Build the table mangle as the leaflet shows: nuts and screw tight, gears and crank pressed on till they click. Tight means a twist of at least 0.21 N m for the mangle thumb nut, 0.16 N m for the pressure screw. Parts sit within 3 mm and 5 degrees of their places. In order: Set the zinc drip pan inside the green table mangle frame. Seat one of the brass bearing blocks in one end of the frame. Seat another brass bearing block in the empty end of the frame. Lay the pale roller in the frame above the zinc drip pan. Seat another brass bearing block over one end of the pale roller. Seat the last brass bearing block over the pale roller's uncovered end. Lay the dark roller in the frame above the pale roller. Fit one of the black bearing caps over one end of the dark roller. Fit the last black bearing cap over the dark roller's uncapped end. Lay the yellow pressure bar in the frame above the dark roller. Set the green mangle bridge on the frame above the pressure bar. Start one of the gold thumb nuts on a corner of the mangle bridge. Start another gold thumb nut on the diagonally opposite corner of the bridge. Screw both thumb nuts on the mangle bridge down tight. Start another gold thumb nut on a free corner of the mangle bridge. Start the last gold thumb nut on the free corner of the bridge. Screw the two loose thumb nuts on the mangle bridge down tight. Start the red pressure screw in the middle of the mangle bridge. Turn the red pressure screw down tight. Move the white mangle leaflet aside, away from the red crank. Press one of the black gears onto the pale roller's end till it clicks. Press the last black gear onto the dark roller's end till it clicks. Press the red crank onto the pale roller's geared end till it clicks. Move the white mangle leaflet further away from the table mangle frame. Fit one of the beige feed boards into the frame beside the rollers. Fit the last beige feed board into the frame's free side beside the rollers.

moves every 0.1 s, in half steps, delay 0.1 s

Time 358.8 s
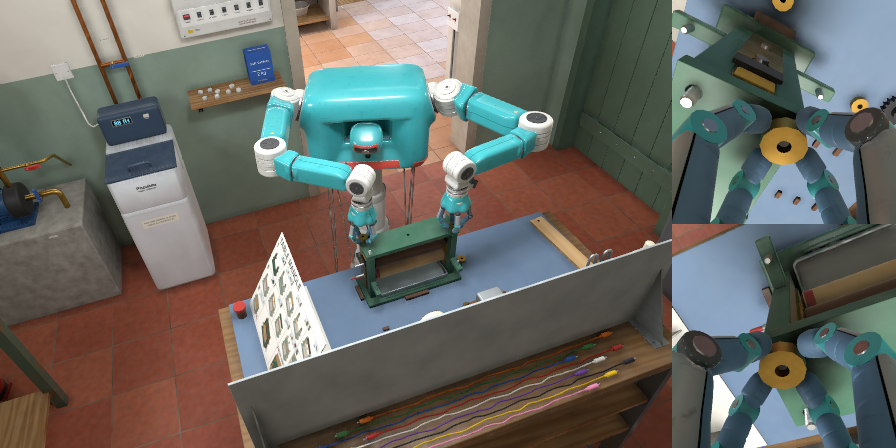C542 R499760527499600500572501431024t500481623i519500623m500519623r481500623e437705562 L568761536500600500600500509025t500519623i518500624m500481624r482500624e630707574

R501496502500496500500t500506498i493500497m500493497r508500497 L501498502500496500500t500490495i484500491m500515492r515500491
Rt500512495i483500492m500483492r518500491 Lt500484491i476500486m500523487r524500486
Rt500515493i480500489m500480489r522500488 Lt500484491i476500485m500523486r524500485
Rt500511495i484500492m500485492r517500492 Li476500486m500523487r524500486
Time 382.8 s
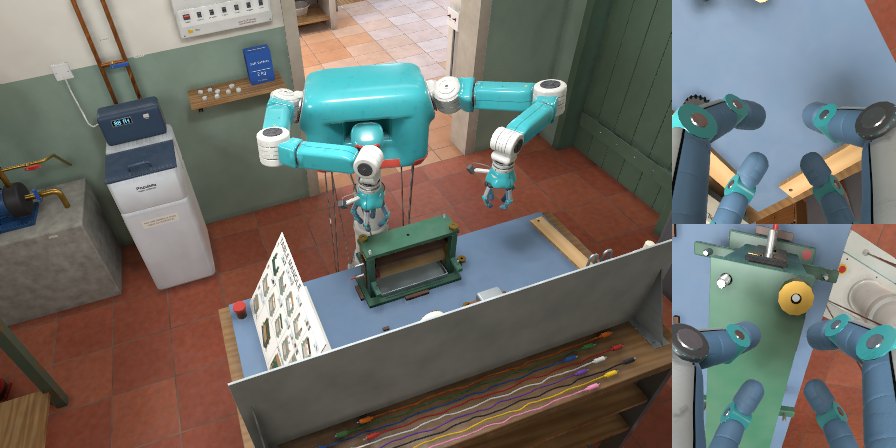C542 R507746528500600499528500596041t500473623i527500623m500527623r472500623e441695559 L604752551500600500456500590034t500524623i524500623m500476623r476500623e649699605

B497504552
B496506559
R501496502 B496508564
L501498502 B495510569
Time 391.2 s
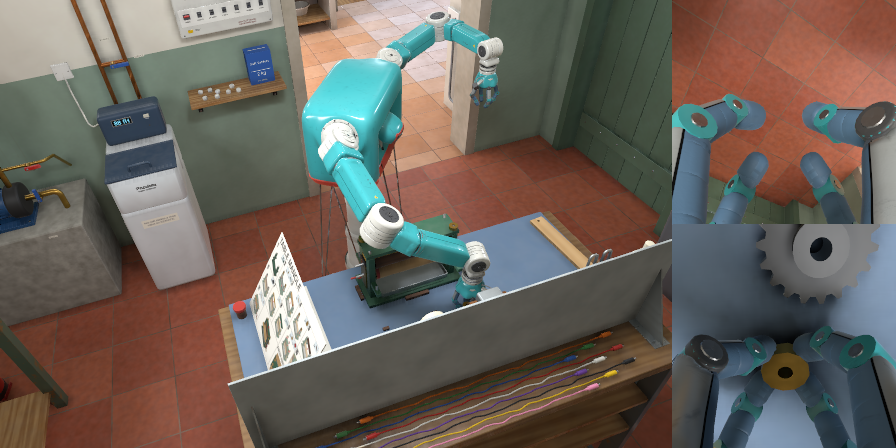C542 R576811496500600500400500498020t500484623i517500623m500518623r483500623e513724501 L625752697500600500401500489034t500524623i524500623m500476623r476500623e588699759

R494414519500516500500 L506516445500438500500t500498499i496500499m500504499r505500498
R488400534500526500500 L509520433499422498500t500492497i489500496m500511496r512500495
R485390543498532501500 L508524427499414498500t500502501i505500502m500495502r495500502
R483388548499536503500 L508524425498412501500t500503502
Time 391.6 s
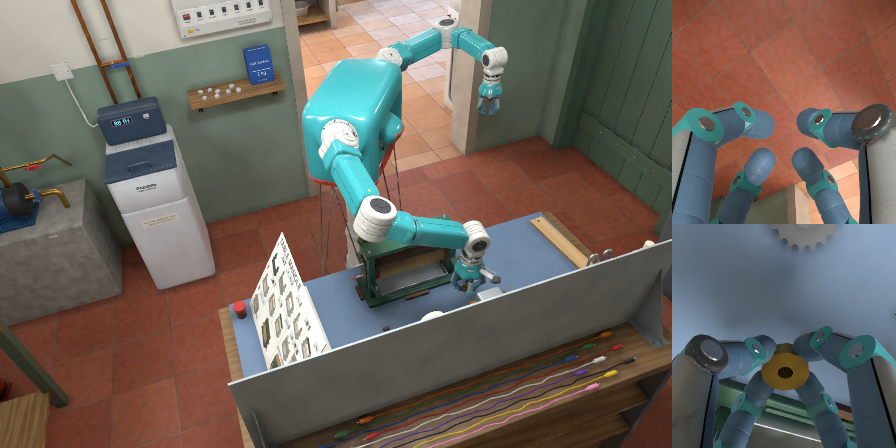C542 R574792502500600500401500512020t500484623i517500623m500518623r483500623e508715498 L627757684500600501418501443020t500518621i515500620m500485620r485500620e595704751

R484388550501536502500 L508522425498410501500i507500503
R484390550500536500500 L508524425500410500500
R484390550500538500500 L509524423499410498500
R484390550500538500500 L508522425499412498500
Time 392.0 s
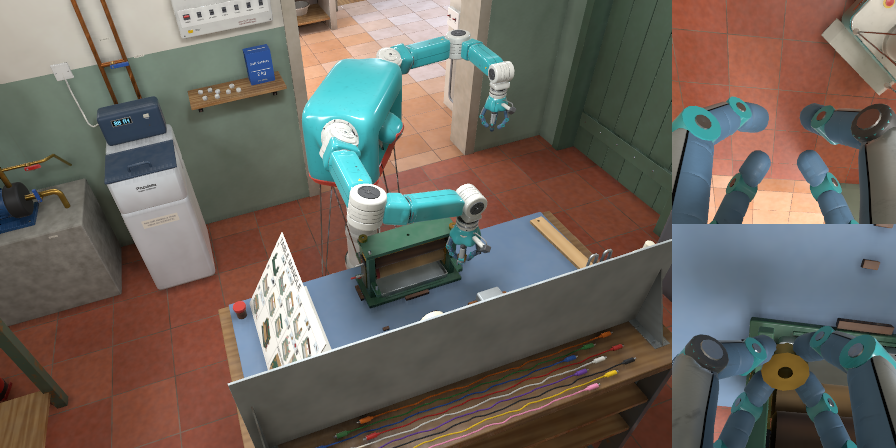C542 R571769513500600500408500538020t500484623i517500623m500518623r483500623e503704497 L629762667499600500470500405031t500522623i522500623m500478623r479500623e603709737

R484390550500536500500e496452506 L508522427499414498500
R483390548500536500500e499448509 L508520432499418498500
R483394548501536502500 L506516445498434501500e512510445
R484400546499534503500 L503512461498452501500
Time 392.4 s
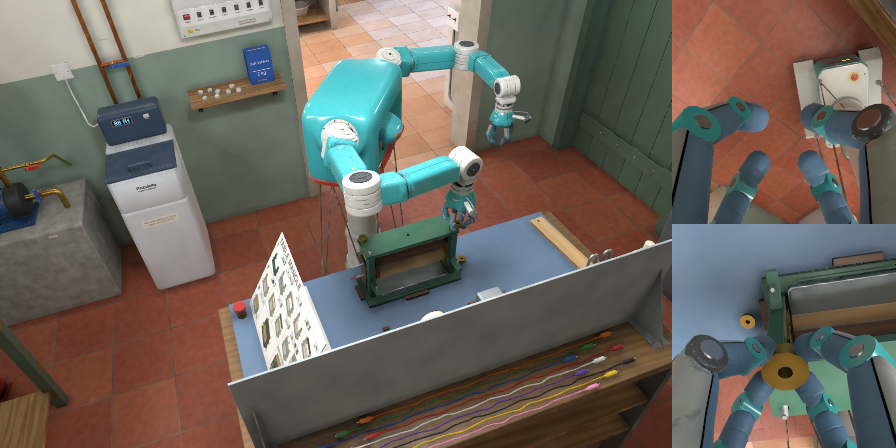C542 R568745524501600500421500562020t500484623i517500623m500518623r483500623e501693498 L631768652500600500530500405031t500522623i522500623m500478623r478500623e608714722

R488420538498526501500 L502504480499474498500
R490442527500518500500 L498500494
R494468513500510500500
hold
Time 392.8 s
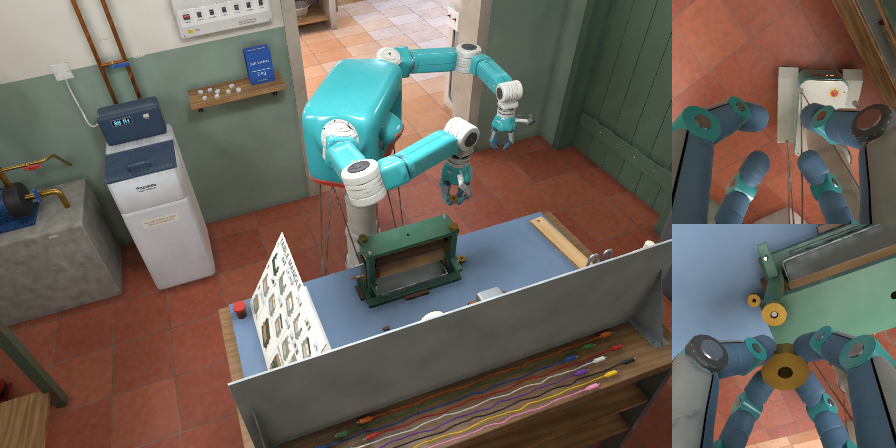C542 R566731531500600500434500575020t500484623i517500623m500518623r483500623e503687500 L632769648500600500546500411031t500522623i522500623m500478623r478500623e609715717

hold
hold
hold
hold
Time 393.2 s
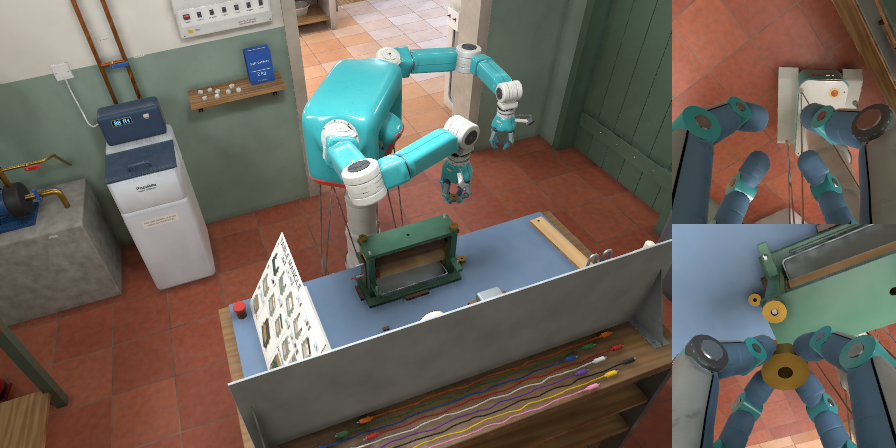C542 R566730531500600500434500575020t500484623i517500623m500518623r483500623e503686500 L632769648500600500545500411031t500522623i522500623m500478623r478500623e609715717

hold
R499498503
hold
R498498501
